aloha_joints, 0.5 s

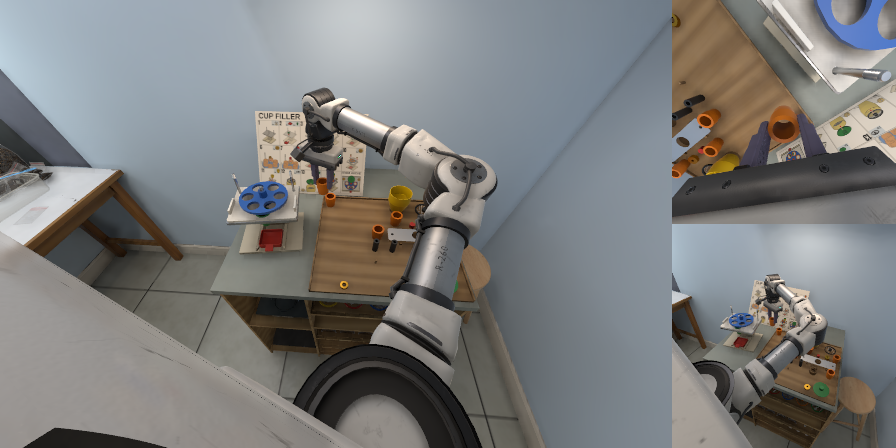R joints 10 101 -87 82 -80 94 -104, 737 302 972, 0 0 -100, 7 100 0, 37. Torso joints 610. Base. Camera 242 33 1400, 61 28 -74, 41 -91 0
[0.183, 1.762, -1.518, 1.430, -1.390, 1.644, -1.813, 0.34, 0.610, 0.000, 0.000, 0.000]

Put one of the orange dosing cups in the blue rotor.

[0.070, 1.895, -1.429, 1.382, -1.270, 1.763, -1.660, 0.25, 0.610, 0.000, 0.000, 0.000]
